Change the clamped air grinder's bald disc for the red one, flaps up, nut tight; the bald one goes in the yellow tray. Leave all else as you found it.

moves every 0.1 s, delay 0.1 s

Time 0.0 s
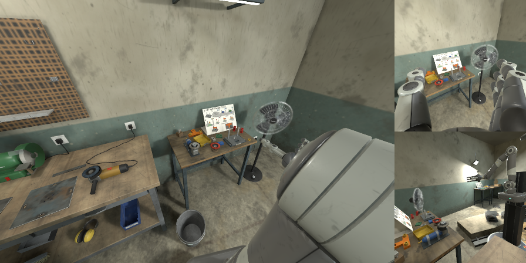C535 R604606369508507599599510491152t500408676i530590678m500590678r470590678e537534261 E490534

hold
B500500497
B500500488
B500500477
B500500466
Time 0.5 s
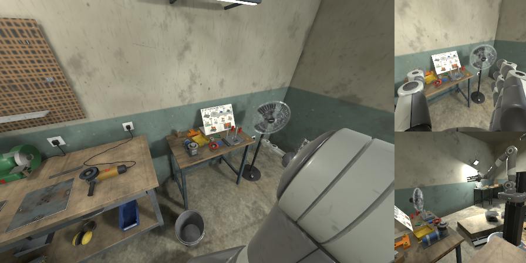C535 R604606369508507599599510491152t500408676i530590678m500590678r470590678e537534261 E490534

R501500499 B500500455
B500500446
B500500438
R501500500 B500500432
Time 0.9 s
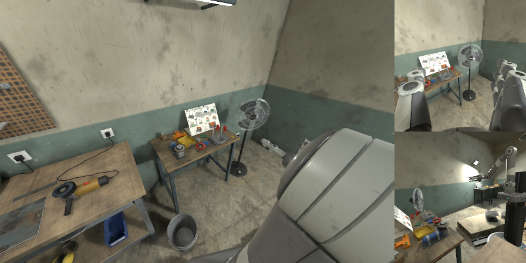C535 R604606368508507599599510491152t500408676i530590678m500590678r470590678e537534261 E490534

B500500427
B500500424
B500500423
B500500424
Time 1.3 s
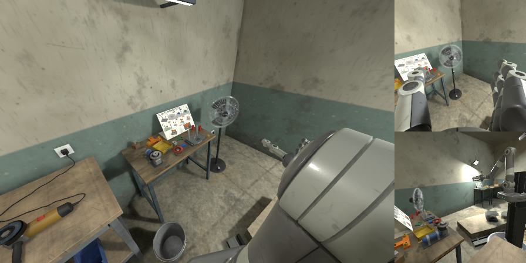C535 R604606368508507599599510491152t500408676i530590678m500590678r470590678e537534262 E490534

B500500426
B500500430
B500500436
B500500444
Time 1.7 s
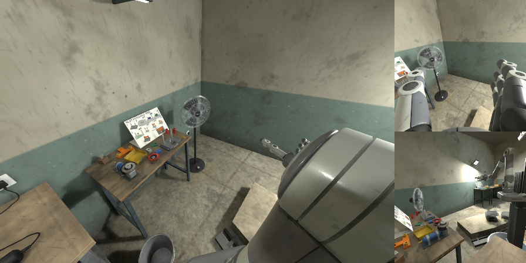C535 R604606368508507599599510491152t500408676i530590678m500590678r470590678e537534262 E490534

B500500452
B500500461
R499500500 B500500472
B500500484
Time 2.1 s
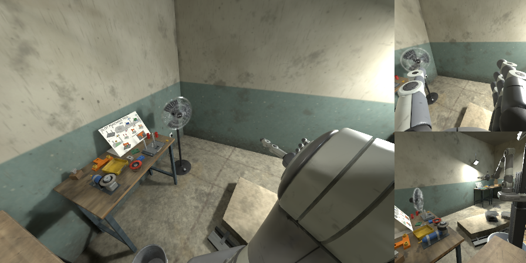C535 R604606368508507599599510491152t500408676i530590678m500590678r470590678e537534262 E490534

R498500501
B501500500
B503500501
B504500501
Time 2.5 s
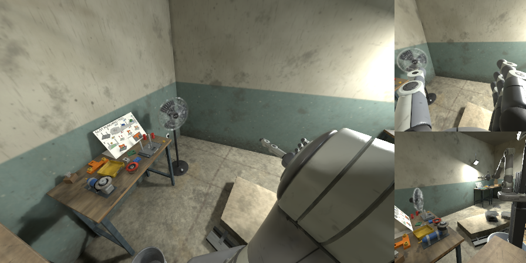C535 R604606369508507599599510491152t500408676i530590678m500590678r470590678e537534262 E490534

B505500501
B507500500
B508500500
B509500500
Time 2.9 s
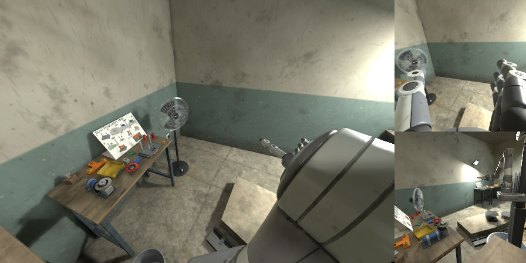C535 R604606369508507599599510491152t500408676i530590678m500590678r470590678e537534261 E490534

B509500500
B510500500
B510500500
B510500500
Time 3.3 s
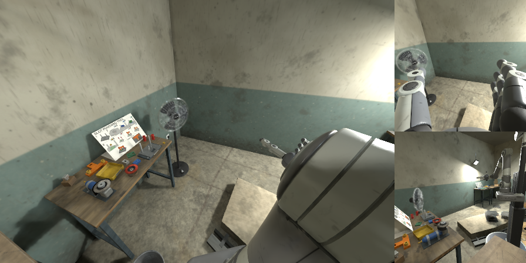C535 R604606369508507599599510491152t500408676i530590678m500590678r470590678e537534261 E490534

B510500500
B509500500
B508500500
B508500500
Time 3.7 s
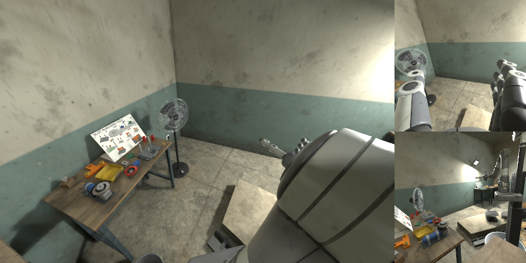C535 R604606369508507599599510491152t500408676i530590678m500590678r470590678e537534261 E490534

B507500500
B505500500
B503500500
hold
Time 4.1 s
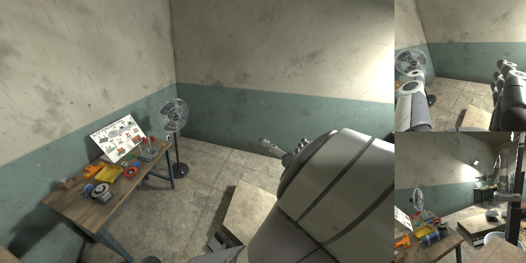C535 R604606369508507599599510491152t500408676i530590678m500590678r470590678e537534261 E490534

hold
hold
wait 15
E505501
E525505
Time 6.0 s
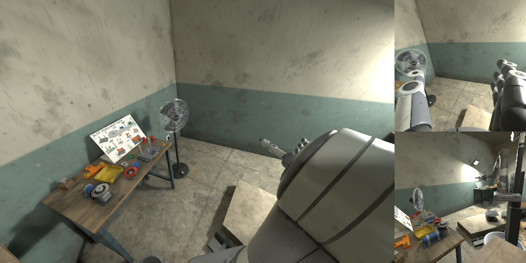C535 R605606368509507599599510491152t500408676i530590678m500590678r470590678e537534261 E490534

E556511
E590517
E615522
E627524
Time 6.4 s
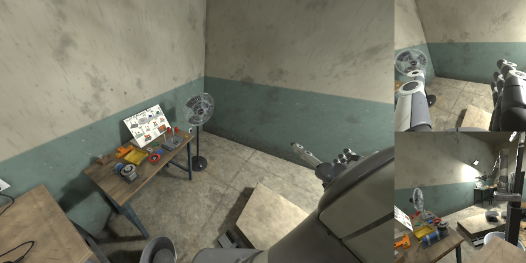C537 R638605337533507594593510466152t500408676i530590678m500590678r470590678e545533251 E505537

E623524
E603520
E569514
hold
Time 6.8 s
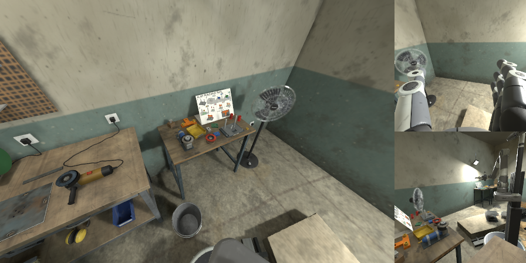C543 R677602252577507563563510423152t500408676i530590678m500590678r470590678e553530225 E536543

hold
hold
hold
hold
hold
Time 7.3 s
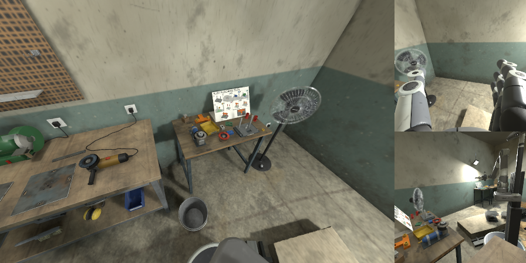C544 R678602243580507559559510420152t500408676i530590678m500590678r470590678e553530223 E539543

hold
B495500500
B482500500
B468500501
B462500501
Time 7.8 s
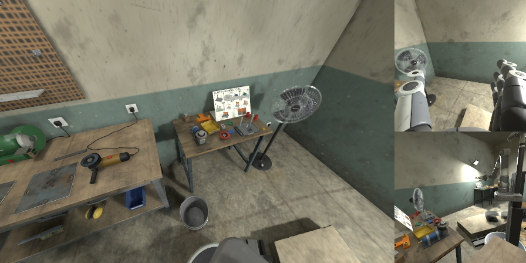C544 R678602243580507559559510420152t500408676i530590678m500590678r470590678e553530222 E539543

B467500500
B482500500
B495500504
B501500514
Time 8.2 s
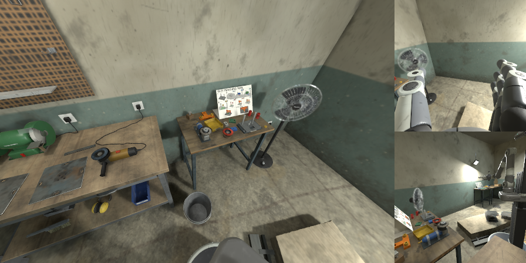C544 R678602243580507559559510420152t500408676i530590678m500590678r470590678e553530223 E539543

B501500527
R499499500 B500500539
B500500550
B500500559
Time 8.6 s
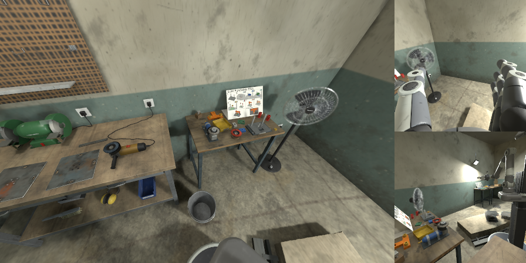C544 R678601243580507560559510420152t500408676i530590678m500590678r470590678e554530223 E539543

R500500501 B500500566
B500500571
R499500500 B500500574
B500500575
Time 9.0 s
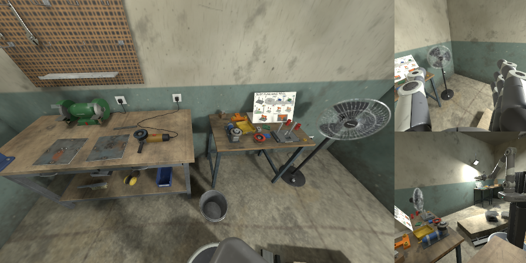C544 R678602243580507559559510420152t500408676i530590678m500590678r470590678e553529223 E539543

B500500573
R500500500 B500500570
B500500564
B500500557
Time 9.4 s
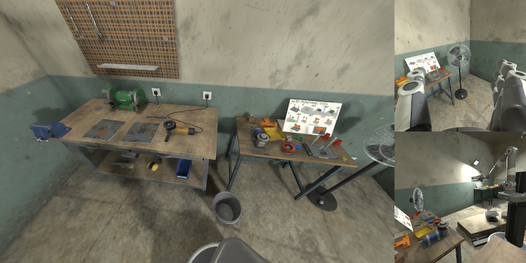C544 R678602243580507559559510420152t500408676i530590678m500590678r470590678e553529223 E539543

B500500547
R500500499 B500500536
B500500524
B500500512
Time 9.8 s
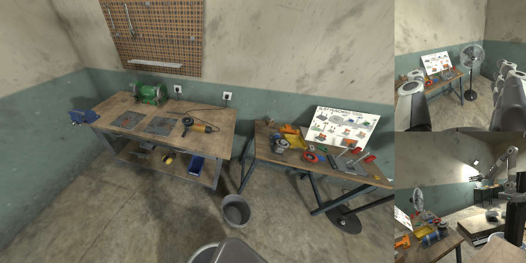C544 R678602243580507559559510420152t500408676i530590678m500590678r470590678e553529223 E539543

R500500498 B506500503
B518500499
B534500499
R503501504 B546500499
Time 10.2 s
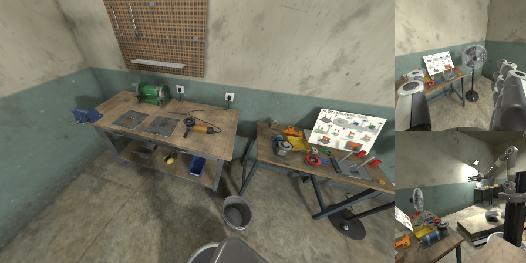C544 R678601243580507559559510420152t500408676i530590678m500590678r470590678e554530223 E539543

B552500499
B551500500
B545500500
B534500500
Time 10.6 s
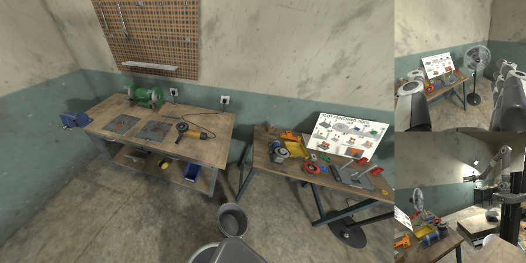C544 R678602243580507559559510420152t500408676i530590678m500590678r470590678e553530222 E539543

B520500500
hold
hold
hold
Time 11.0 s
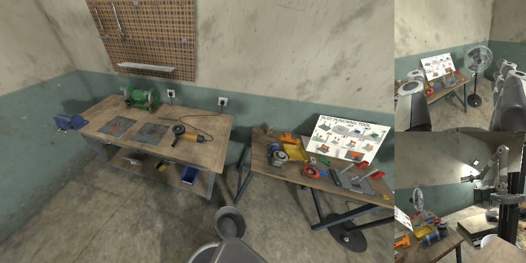C544 R678602243580507559559510420152t500408676i530590678m500590678r470590678e553530223 E539543

hold
hold
hold
hold
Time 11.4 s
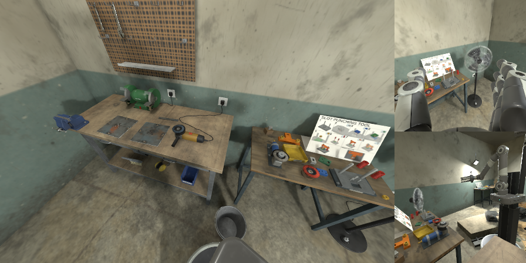C544 R678602243580507559559510420152t500408676i530590678m500590678r470590678e554530223 E539543

hold
E498500
E483499
E454499
E420498
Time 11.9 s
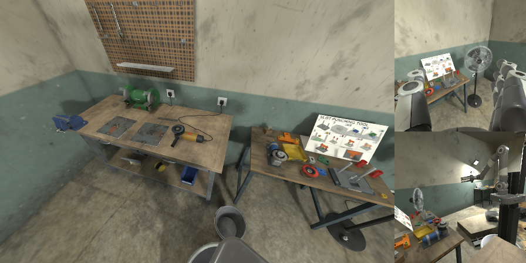C544 R677602250578507562562510422152t500408676i530590678m500590678r470590678e554530225 E536543

E391498
E376498
E377498
E395498
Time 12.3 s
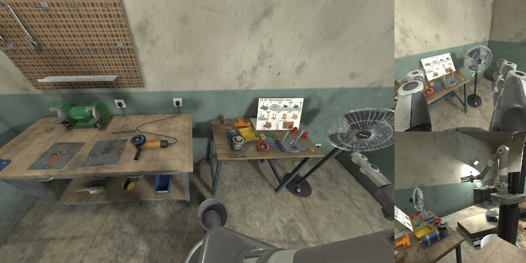C543 R648602325542507591590510458152t500408676i530590678m500590678r470590678e548530248 E510543

E427499
hold
hold
hold
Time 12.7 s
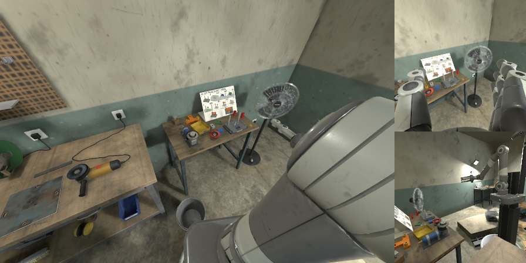C543 R610602365512507599599510487152t500408676i530590678m500590678r470590678e538530261 E492543

hold
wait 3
Ri500502499r500502499
Ri500511495r500511495
Ri500517491r500517491
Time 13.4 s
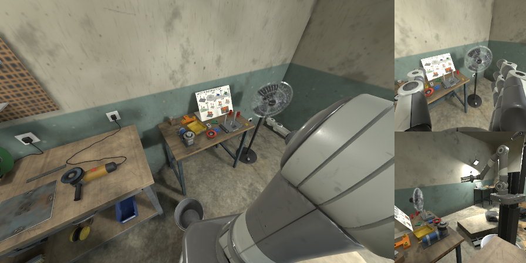C543 R608602366511507599599510488152t500408676i530593677m500590678r470593677e538530261 E492543

Ri500523487r500523487
Ri500521487r500521487
Ri500519487r500519487
hold
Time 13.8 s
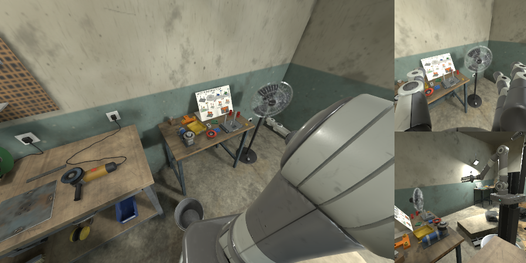C543 R608602366511507599599510488152t500407676i530616664m500590678r470616664e538530261 E492543

Ri500506495r500506495
hold
R492503505496500501500t500509500m500492500
R479508512489500502500t500512500m500488500
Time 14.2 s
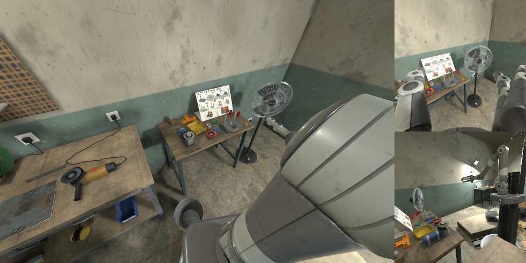C543 R607603367511509599599511488152t500409676i530624657m500589678r470624657e536530260 E492543

R467512519483500502500t500511500m500489500
R460514523480500503500t500509499m500490499
R461514523479501503500t500508499m500489499
R466513520481501502500t500507500m500489500
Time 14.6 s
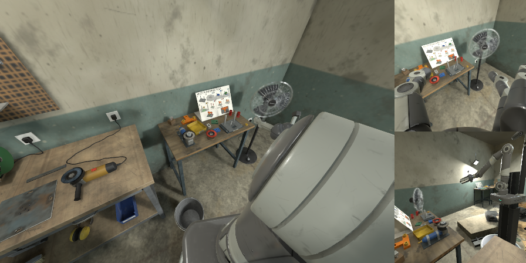C543 R591609376510537593598511485127t500422676i530625657m500573678r470625657e525531254 E492543

R469511518483500502500t500507500m500488500
R472511517485500502500t500507500m500487500
R474511517487500501500t500507500m500488500e497500507
R473511517488500501500t500508499m500488500
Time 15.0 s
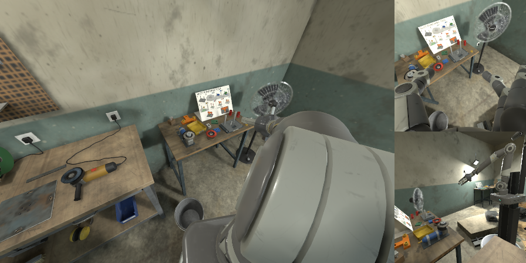C543 R578615384509557582598510483105t500430676i530625657m500558678r470625657e523531254 E492543

R473511517488499502500t500508499m500488499
R472511518488499502500t500509499m500488495
R471512518488499502500t500509500m500488490
R471512518490499501500t500510500m500487483
